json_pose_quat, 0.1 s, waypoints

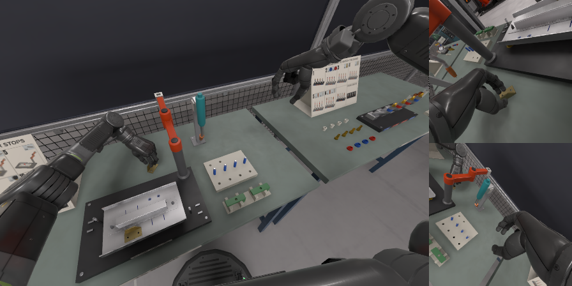R 450 -285 371, 0 1 -100, 82 57 0, 34, tips 15 23 125, 24 71 126, 6 72 126, -10 40 66, -21 39 59. L 527 217 36, -1 0 -100, 42 91 0, 16, tips 15 -31 124, 24 -62 125, 7 -63 126, -10 -40 66, -22 -39 60. Base. Head -9 47. Camera 73 -14 615, 67 -11 -73, -15 -99 0
{"right": {"position": [0.450, -0.285, 0.371], "rotation": [0.001, -0.464, -0.886, -0.003], "gripper": 0.034, "thumb": [0.015, 0.023, 0.125], "index": [0.024, 0.071, 0.126], "middle": [0.006, 0.072, 0.126], "ring": [-0.010, 0.040, 0.066], "little": [-0.021, 0.039, 0.059]}, "left": {"position": [0.527, 0.217, 0.036], "rotation": [0.003, -0.216, -0.976, 0.002], "gripper": 0.016, "thumb": [0.015, -0.031, 0.124], "index": [0.024, -0.062, 0.125], "middle": [0.007, -0.063, 0.126], "ring": [-0.010, -0.040, 0.066], "little": [-0.022, -0.039, 0.060]}, "base": [0.000, 0.000, 0.000], "head": [-0.155, 0.819]}

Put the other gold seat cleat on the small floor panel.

{"right": {"rotation": [0.001, -0.463, -0.886, -0.001], "thumb": [0.015, 0.022, 0.125]}, "left": {"position": [0.527, 0.217, 0.028], "rotation": [0.002, -0.216, -0.976, 0.001], "thumb": [0.015, -0.031, 0.125], "index": [0.024, -0.063, 0.126], "ring": [-0.010, -0.040, 0.067], "little": [-0.021, -0.040, 0.060]}, "head": [-0.155, 0.816]}
